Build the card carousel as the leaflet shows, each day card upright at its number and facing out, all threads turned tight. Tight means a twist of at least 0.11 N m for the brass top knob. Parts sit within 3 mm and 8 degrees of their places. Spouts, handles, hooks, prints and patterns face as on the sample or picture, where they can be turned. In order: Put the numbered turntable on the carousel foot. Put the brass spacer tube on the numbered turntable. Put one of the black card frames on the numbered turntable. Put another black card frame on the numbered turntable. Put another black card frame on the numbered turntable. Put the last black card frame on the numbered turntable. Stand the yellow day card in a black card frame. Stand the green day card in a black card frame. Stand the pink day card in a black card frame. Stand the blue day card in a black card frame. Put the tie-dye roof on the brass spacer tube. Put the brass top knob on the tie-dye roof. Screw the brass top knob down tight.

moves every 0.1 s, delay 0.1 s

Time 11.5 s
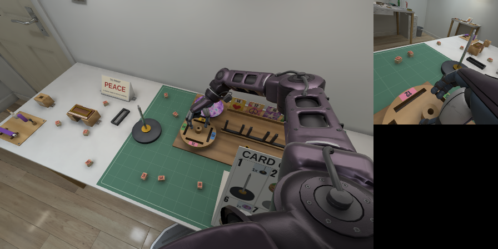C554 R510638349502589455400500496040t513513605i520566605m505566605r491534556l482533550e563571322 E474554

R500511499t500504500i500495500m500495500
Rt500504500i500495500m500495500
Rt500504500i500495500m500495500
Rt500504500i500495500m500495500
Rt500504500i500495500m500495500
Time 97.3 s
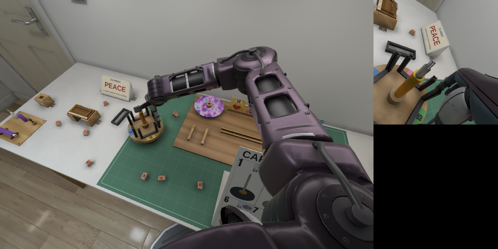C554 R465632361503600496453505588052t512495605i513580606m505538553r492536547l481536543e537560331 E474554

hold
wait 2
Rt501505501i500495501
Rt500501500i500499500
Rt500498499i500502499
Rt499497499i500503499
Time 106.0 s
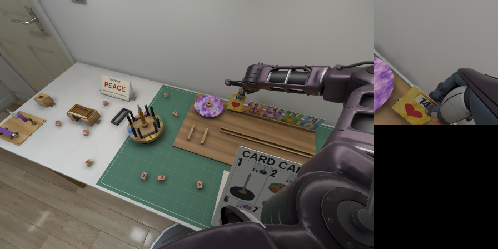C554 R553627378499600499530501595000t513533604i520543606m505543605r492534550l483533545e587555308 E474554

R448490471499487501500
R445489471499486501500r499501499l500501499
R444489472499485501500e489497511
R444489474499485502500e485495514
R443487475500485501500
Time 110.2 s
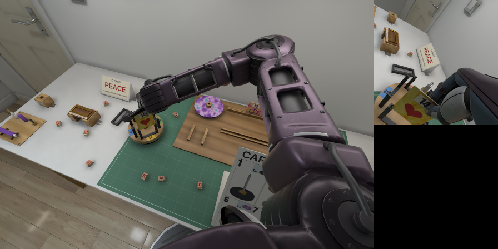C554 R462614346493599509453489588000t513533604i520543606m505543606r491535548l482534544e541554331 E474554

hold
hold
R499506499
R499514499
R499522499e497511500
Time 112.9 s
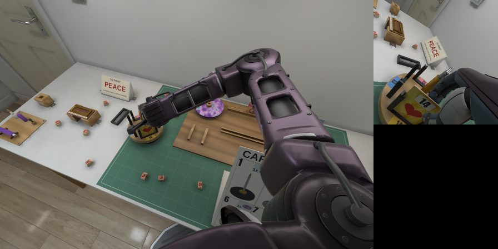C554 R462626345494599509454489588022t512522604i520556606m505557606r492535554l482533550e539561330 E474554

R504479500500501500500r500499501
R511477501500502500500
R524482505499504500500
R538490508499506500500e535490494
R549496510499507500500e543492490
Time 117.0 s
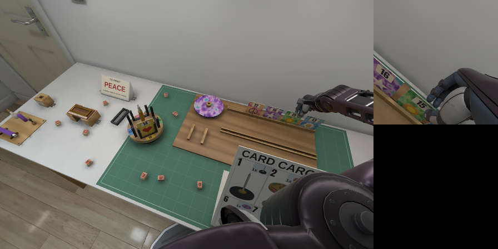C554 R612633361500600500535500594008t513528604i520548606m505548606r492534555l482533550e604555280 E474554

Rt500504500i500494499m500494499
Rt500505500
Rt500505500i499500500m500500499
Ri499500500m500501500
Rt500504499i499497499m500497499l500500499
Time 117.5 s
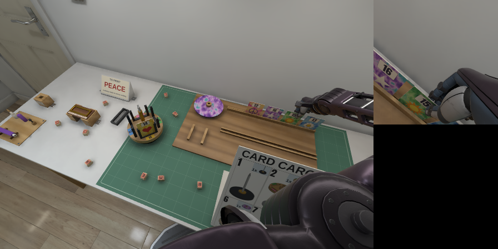C554 R612635361500600500534500594000t513533605i520544606m505545605r492534555l482533550e604555282 E474554

Rt501506497i499494498m499494498r500500498l501500498
R499500500
Rt501507497i499493498m499494497r500500498l501500498
Ri499495498m500495498r500500498l500500498
Rr500500498l500500498
R499495499r500500498l500500498
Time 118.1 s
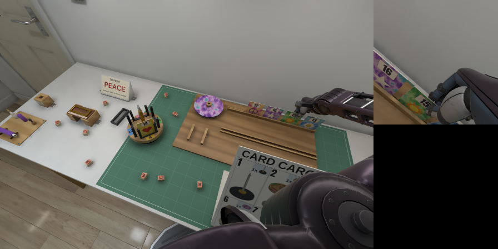C554 R612635361500600500534500594000t513533604i521543606m505543605r492534553l482533548e604555282 E474554

R498486499
R498472499t500508498r500500498l500501498
R496459498500499499500
R490451498500496500500e506501480
R480449497500491500500
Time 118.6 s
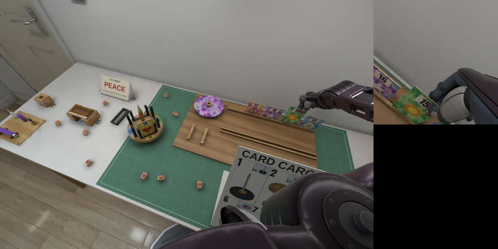C554 R612626361500600500534500594000t512533605i520542605m505543606r492534550l482534545e605554277 E474554

R470457496500485501500r500501499l500501499
R463473494500481500500
R458487494500479500500
R456496494500478500500
R456500494500478501500
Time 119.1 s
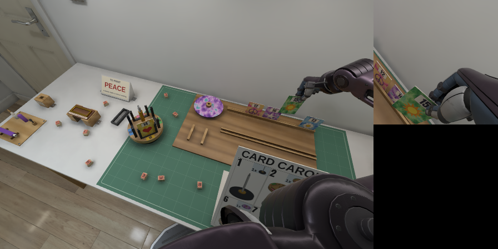C554 R598609359500600500510500599000t512533605i520542605m505543606r492535549l482535544e607555270 E474554

R456501494500478501500
R456501494500478501500e499501505
R456500495500479501500e498503508
R455500496500478501500
R455499496500478501500
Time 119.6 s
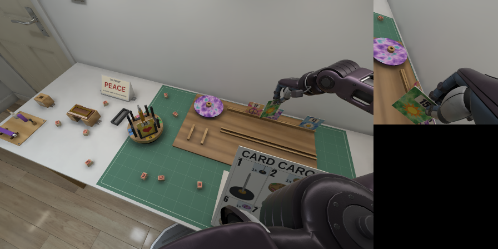C554 R577609356499600501473499596000t512533605i520542605m505543606r492535548l482535544e607554272 E474554

R455499496500478501500
R454498497500479501500
R454498498500479501500
R454498499500478501500
R453497500500478501500
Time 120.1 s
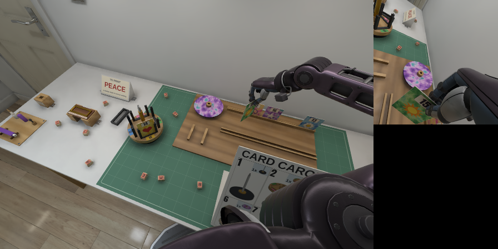C554 R555609354498600500440499580000t512533605i520542605m505543606r492535548l482535544e604553280 E474554

R452496500500478501500
R452496501500479501500
R452496501500479501500
R452496502500479501500
R452495502501478501500
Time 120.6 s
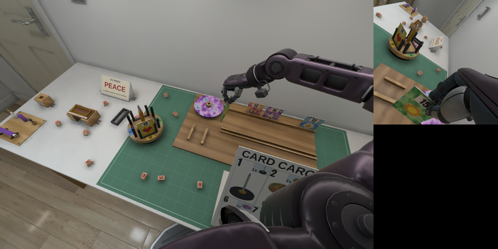C554 R532607355497600499415498553000t512533605i520542605m505543606r492535548l482535544e597553295 E474554

R451495503501478501500
R450494504500478501500
R450493505500479502500
R449493505501479502500
R449493505501479502500
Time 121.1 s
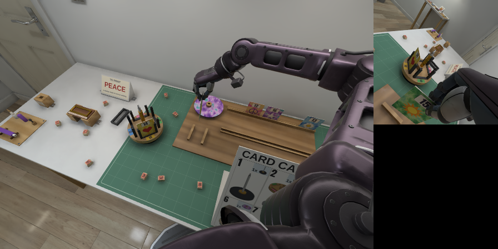C554 R508605357495600498402496519000t512533605i520542605m505543606r492535548l482535544e583552312 E474554

R449492506501479501500e453495531
R448491507501478501500e448495529
R448491508501478501500e444497525
R448492508501478502500e440503521
R448492509501479502500t501509497i499497499r500501500
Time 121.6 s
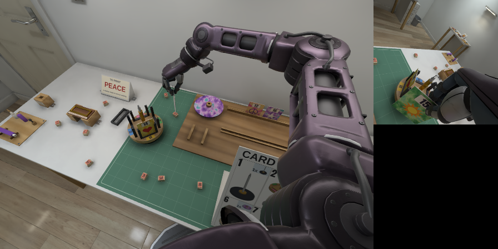C554 R483601360494600497402494481000t512533605i520542605m505543606r492535548l482535544e559551326 E474554

R453500507501482501500
R464515505501486501500
R478524503501491501500
R491525501
R498518500
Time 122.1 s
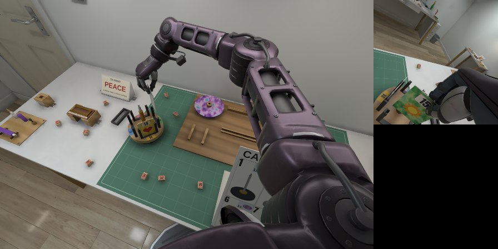C554 R464604363493600496411491455000t513533605i520543606m505543606r492535548l482535544e532556331 E474554

hold
hold
hold
hold
R500500498500499499500
R500501497
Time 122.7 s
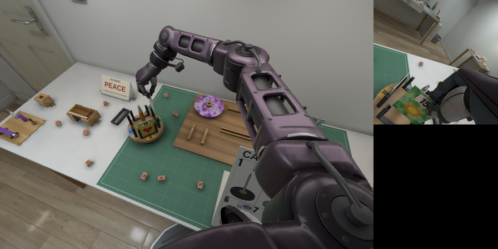C554 R463609364492600496412492454000t513533605i520543606m505543606r492535548l482535544e530559331 E474554

R500502497501498498500
R500502497
R500501498501499499500
R500502498
R500504499
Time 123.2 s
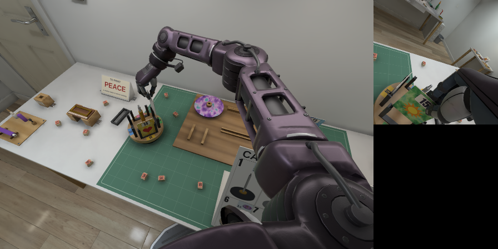C554 R463610363495600497412494452000t513533605i520543606m505543606r492535548l482535544e530559331 E474554

R500505499
R499506498
R499506498
hold
hold
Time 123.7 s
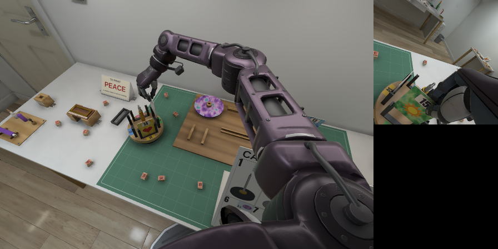C554 R463613363495600497412494452000t513533605i520543606m505543606r492535548l482535544e529561331 E474554

hold
R500508499
R499517499501500500500
R499526498e494511499
R499528498
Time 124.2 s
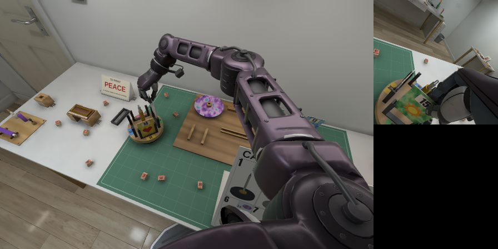C554 R463616363495600497412494452000t513533605i520543606m505543606r492535548l482535544e528563330 E474554

R501523498501503500500
R502516496500507500500
R504507494500513500500
R505502492500518500500
R504499490501521500500
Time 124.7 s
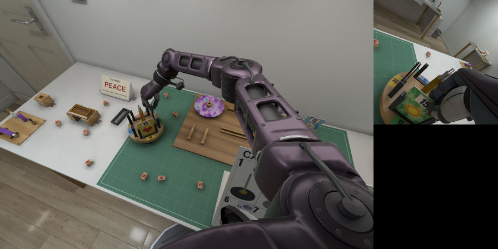C554 R464626362495600498409494460000t512533605i520543605m505543606r492535548l482535544e531567330 E474554

R503499490500521500500
R502499490500521500500e522486500
R502500490500521500500e518482500
R502500489500521500500
R501500489500521500500
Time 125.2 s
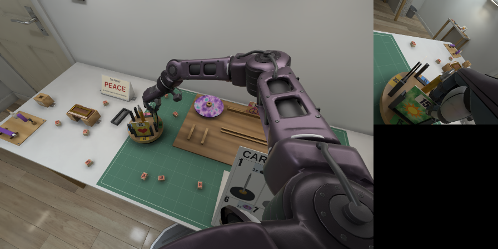C554 R466626358495600501400495495000t512533605i520543605m505543606r492535548l482535544e544561330 E474554

R501500489500522500500
R500500489500521500500e499476501
R499500488499521500500
R498500489499521500500
R497500490500522500500
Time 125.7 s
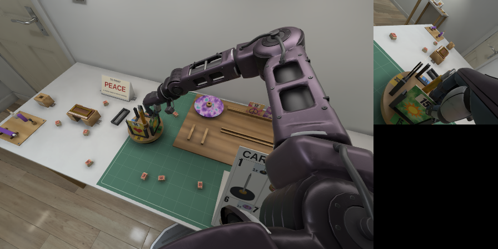C554 R466626354495600503404495529000t512533605i520543606m505543606r492535548l482535544e546550330 E474554

R497500491501522500500e509528497
R496500491501522500500e503523498
R496499492500522500500e497518499
R494499492500522500500e492514500
R494500492500522500500e488512501
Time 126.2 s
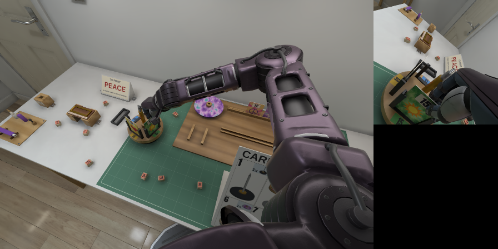C554 R465626349497600504421495561000t513533605i520543606m505543606r492535548l482535544e548559329 E474554

R494500492501522500500
R494500492500520500500
R494500493500516500500
R496500495500512500500e487501501
Re492497501
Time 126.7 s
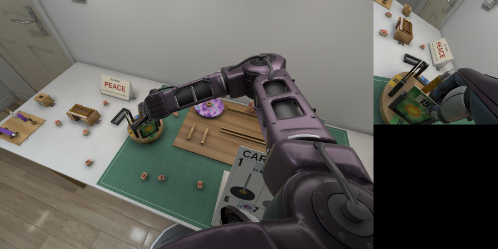C554 R462626346498600505447495584000t513533605i520543606m505543606r492535548l482535544e541564330 E474554

hold
R499500499
hold
hold
hold
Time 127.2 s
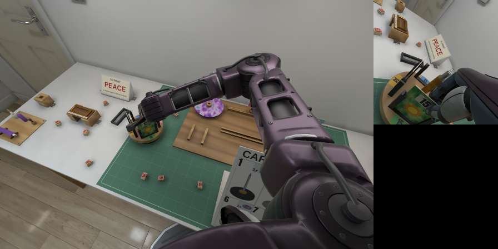C554 R462626346498600505451494587000t513533605i520543606m505543606r492535548l482535544e539563330 E474554

Rt501506498i499497499
Rt500502499i500499499m500499499
Rt500499500i500501500m500501500
Rt500497500i500504500m500504500
Rt500495500i500505500m500505500
Rt500488500i500513500m500513500r500499502l500500501
Rt500492500i500511500m500511500r500498503l501498503
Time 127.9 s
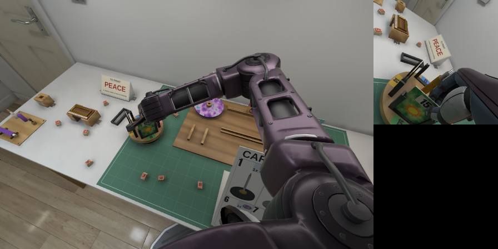C554 R462626346498600505451494587004t512530605i520546605m506546605r492535548l482535544e539563330 E474554

Rr500499505l500499503
hold
Rl500499502
Rr500500502l501499503
hold
R500498499
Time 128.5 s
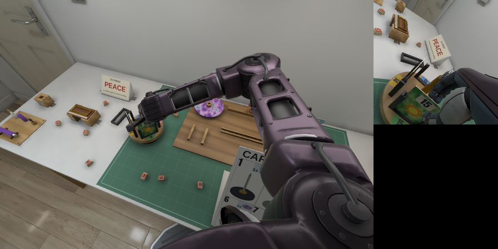C554 R462626346498600505451494587023t512522605i520557605m506557605r492534554l482533549e539563330 E474554

R500491499l500500501
R501482499
R507477499500502500500
R517478500499504499500
R533489501498507499500e528491496
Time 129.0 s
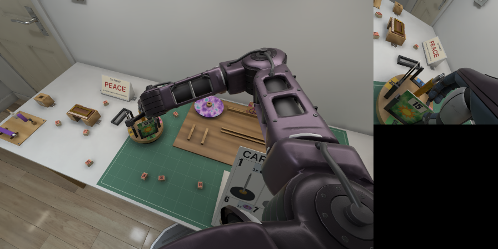C554 R464620346498600505452495588023t512522605i520557605m506557605r492534555l482533550e541560330 E474554

R547499502498510500500e539496492
R557507503498512500500e546498488
R560508505497513500500
R561507507497514499500
R560506507498513499500
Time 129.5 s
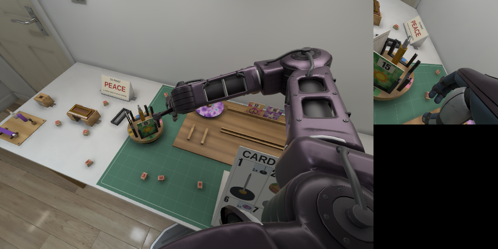C554 R488620348499600501469498595023t512522605i520557605m506557605r492534555l482533550e560558326 E474554

R560505509498513499500
R561505510499513500500
R560505512499514500500
R560504513499514499500
R560503515499513499500
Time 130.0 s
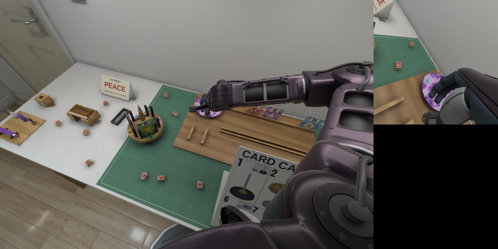C554 R518623353499600499491501600023t512522605i520557605m506557605r492534555l482533550e581558313 E474554

R560503516500513499500
R559502518500513499500
R558501519500513499500
R557501520500513499500
R557501521501513499500
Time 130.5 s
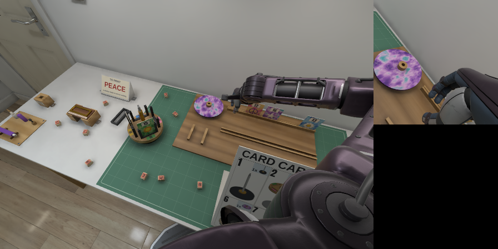C554 R548624362500600498513502599023t512522605i520557605m506557605r492534555l482533550e593556300 E474554

R556500522501512499500
R553499522502512499500
R545499519502510499500
R533501514501508500500
R518507508
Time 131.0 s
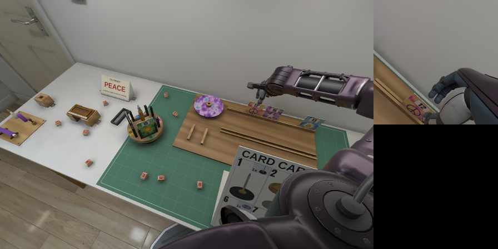C554 R573624372500600500532500595023t512522605i520557605m506557605r492534555l482533550e597555295 E474554

R506512503
R500510500
hold
hold
R499500499
hold
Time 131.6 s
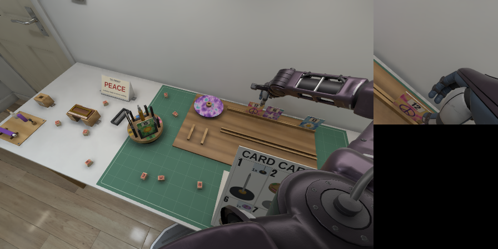C554 R576628374500600500535500594023t512522605i520557605m506557605r492534555l482533550e596555296 E474554

R499504500t500505500i499495500m500494500
R499510500501500499500
R498515500t500505500i500495500m500494500
R498518500t500505500i500495500m500494500
R499514500t500505500i500495500m500494500
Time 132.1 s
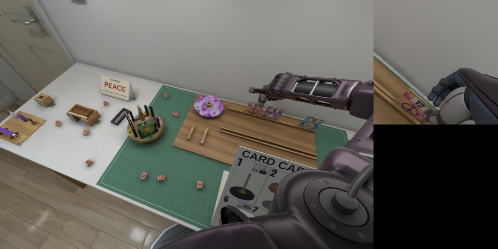C554 R576633374501600500535499594012t513527605i520552605m506551606r492534555l482533550e595556298 E474554

Rt500505500i500494500m500494500
R499501499t500505500i500494500m500494500
Rt500505500i500494500
Ri500497499m500498499
Rt501505498i499498499m499496498l500500499
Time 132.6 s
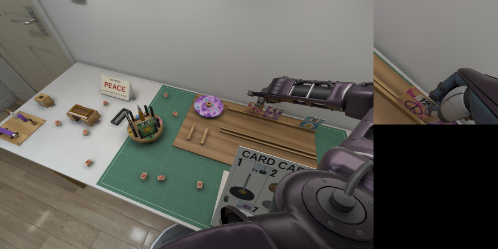C554 R576635374501600501535499594000t513533605i520544606m506544607r492534555l482533550e594557299 E474554

Rt501507497i499497498m499495497r500500497l500500498
Ri499499498l501500498
Rt501508497l501500498
Rr500500498l501500498
Rt501507498i500498499r500500498l500500498
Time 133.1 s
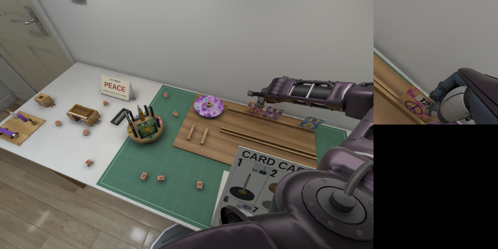C554 R576635374501600500535499594000t513533604i519544605m505543606r492534552l483533548e594557299 E474554

hold
Rr500500498l500501498
hold
R498499500
Rr499501499l500501499
hold
R499499499
